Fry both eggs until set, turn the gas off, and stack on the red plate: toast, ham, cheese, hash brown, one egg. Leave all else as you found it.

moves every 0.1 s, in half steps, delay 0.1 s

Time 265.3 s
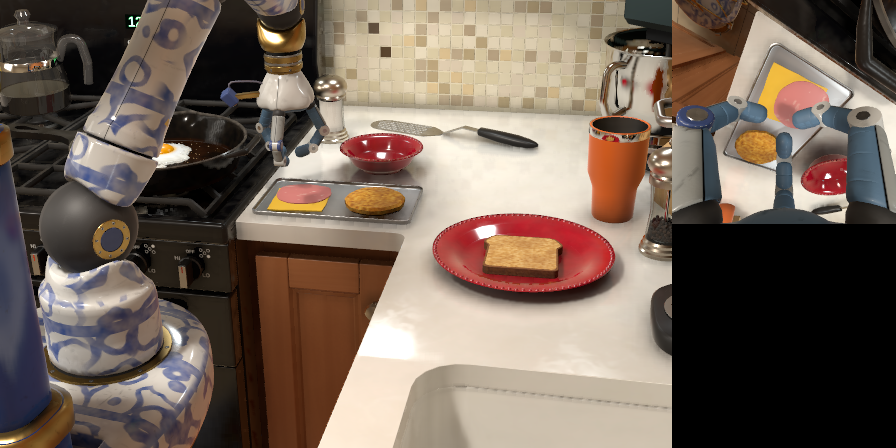C524 R475635620500600500524500597028t500472633i517510631m483510630e458545545

Ri503501501
R500502500
R504522501
R511544501
R513558503
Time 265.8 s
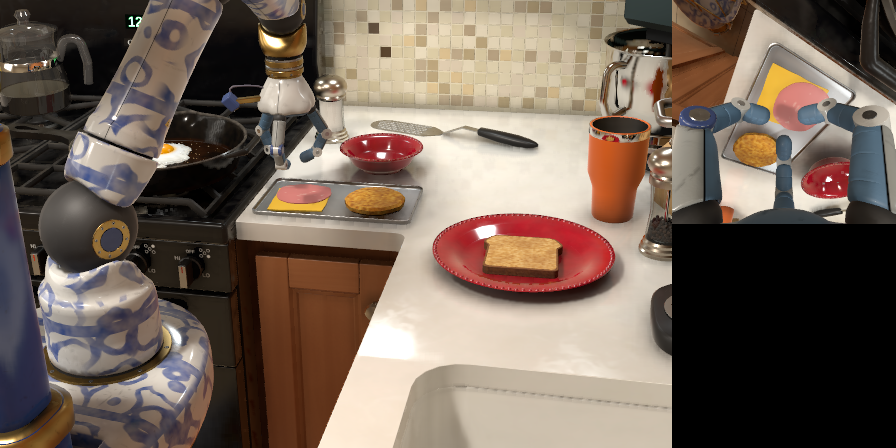C524 R476639621500600500524500597033t500476632i521512632m479512633e459546546

R513562503
R509552502
R504538501
R502530500
R500526500
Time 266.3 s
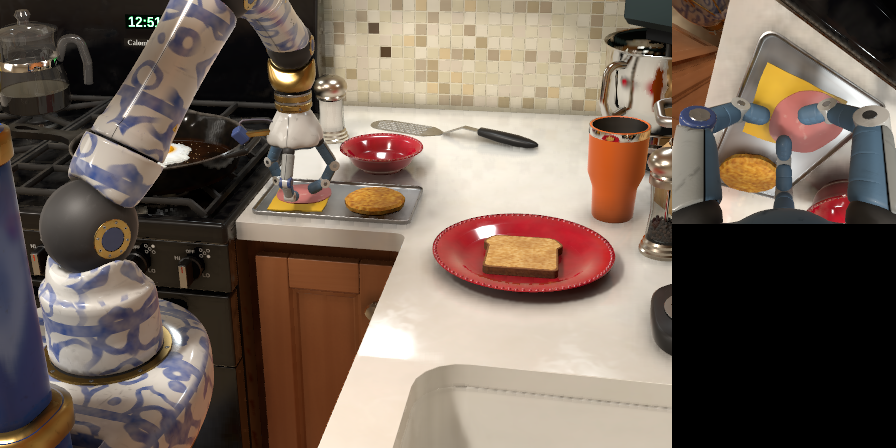C524 R478652621500600500524500597033t500476632i521512632m479512633e462551550

R500516500
hold
Ri500501501
hold
Rt500503500i499500501m502500501
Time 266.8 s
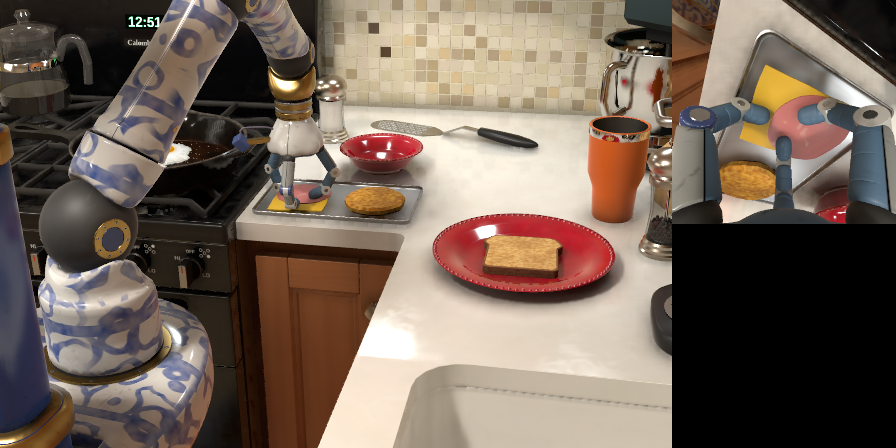C524 R479654621500600500524500597033t500476632i521512632m479512632e463552551

Rt500505500i497499501m504498501
hold
Rt500504500i496498501m504498501
Rt500503500m499501500
Rt500503500i496498500
